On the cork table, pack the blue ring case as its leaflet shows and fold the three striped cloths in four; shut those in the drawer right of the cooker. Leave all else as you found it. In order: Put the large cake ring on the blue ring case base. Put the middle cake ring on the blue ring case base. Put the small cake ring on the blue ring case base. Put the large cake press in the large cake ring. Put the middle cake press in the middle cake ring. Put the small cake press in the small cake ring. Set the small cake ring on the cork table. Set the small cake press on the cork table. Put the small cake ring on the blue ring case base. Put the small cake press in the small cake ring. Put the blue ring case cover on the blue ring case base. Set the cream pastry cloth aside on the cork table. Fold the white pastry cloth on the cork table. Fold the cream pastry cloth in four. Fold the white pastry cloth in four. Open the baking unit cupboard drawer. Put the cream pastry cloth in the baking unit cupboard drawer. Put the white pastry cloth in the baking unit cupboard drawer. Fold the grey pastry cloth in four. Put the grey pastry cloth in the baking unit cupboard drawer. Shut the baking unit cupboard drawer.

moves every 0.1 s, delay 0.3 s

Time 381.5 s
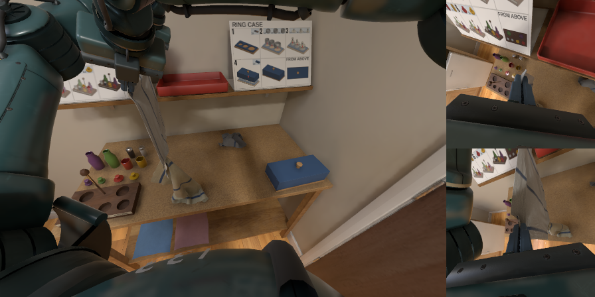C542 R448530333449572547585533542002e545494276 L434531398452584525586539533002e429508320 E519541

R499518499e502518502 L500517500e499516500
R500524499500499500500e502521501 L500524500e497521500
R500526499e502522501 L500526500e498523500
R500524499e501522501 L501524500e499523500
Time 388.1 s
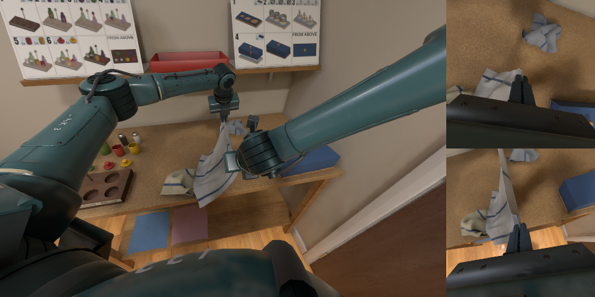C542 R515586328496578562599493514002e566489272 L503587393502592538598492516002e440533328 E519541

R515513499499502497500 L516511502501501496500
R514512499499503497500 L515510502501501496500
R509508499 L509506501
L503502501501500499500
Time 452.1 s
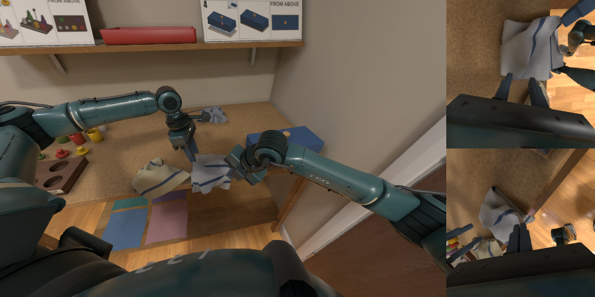C542 R506601329463587534574549455002e593568277 L476598345520598498493500400034e399543311 E519541

L502511501e501500501
L501508501
L501505500
hold
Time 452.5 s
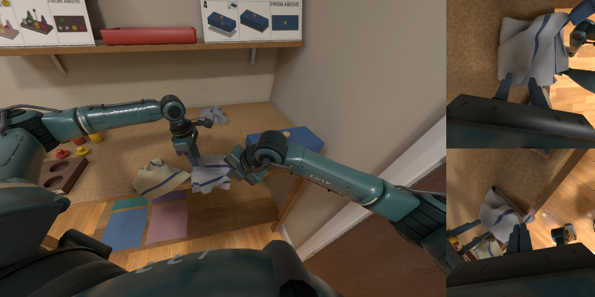C542 R506601329463586534574549455002e593568277 L477604346520598499493500400034e400545311 E519541

hold
L500500500
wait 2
L500500499500500500490
L500499499500500500480
L500499499
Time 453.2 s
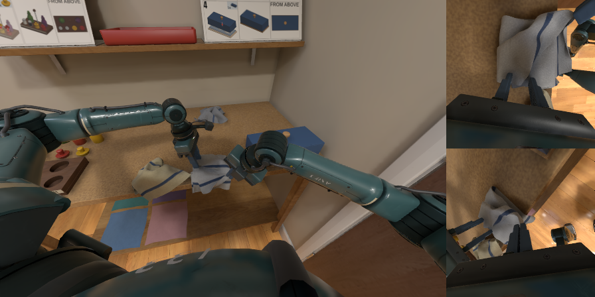C542 R506601329463587534574549455002e593568277 L477605346520598499493500400034e400545312 E519541

L501499499
hold
hold
L500500500500500500493
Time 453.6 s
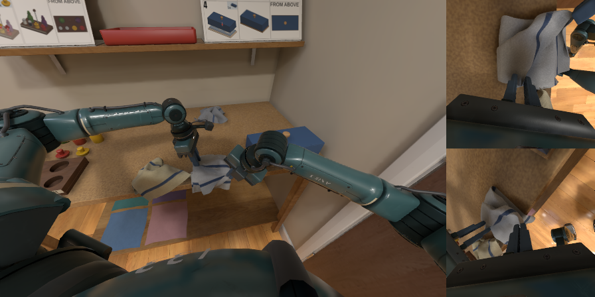C542 R506601329463587534574549455002e593568277 L477605345520598499493500400014e400545312 E519541

L500500499500500500493
L500500499500500500495
hold
hold
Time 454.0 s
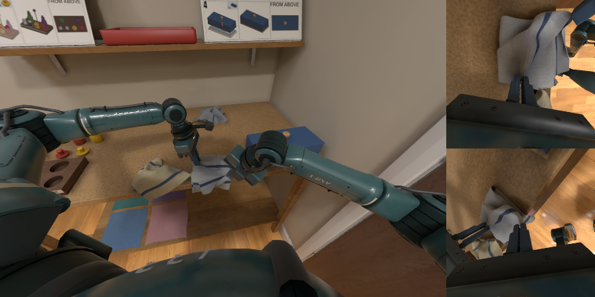C542 R506601329463587534574549455002e593568277 L478605345520598499493500400005e400545312 E519541

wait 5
L499494499498498500500
L499488497496497500500
L499485497495496500500
L500486496495496500500
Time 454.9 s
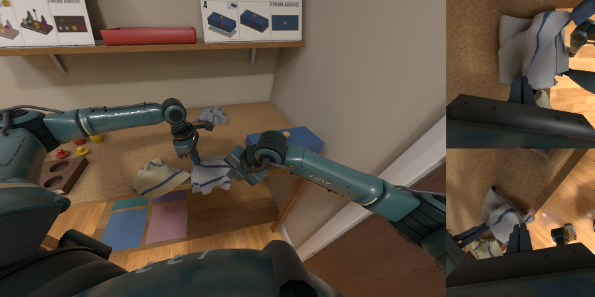C542 R506601329463587534574549455002e593568277 L478605345520598499493500400002e400545311 E519541

L500485496495497500500
L499485497495497500500
L499486497495496500500
L499486497496496500500
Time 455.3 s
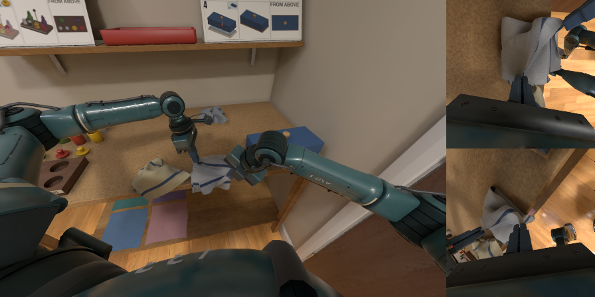C542 R506601329463587534574549455002e593568277 L477599344521598494498494400002e400544312 E519541

L500487497496496500500
L500489497495496500500
L500493498
L500495499
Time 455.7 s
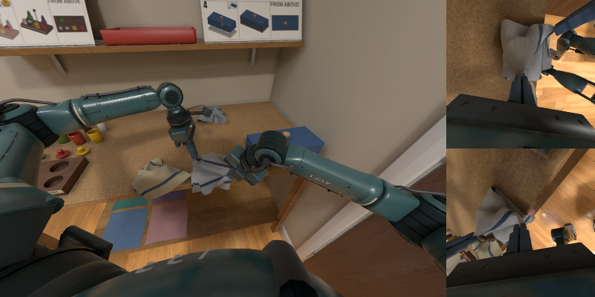C542 R506601329463587534574549455002e593568277 L477592342521597488504487401002e400542312 E519541

hold
hold
hold
L499502494497499500500
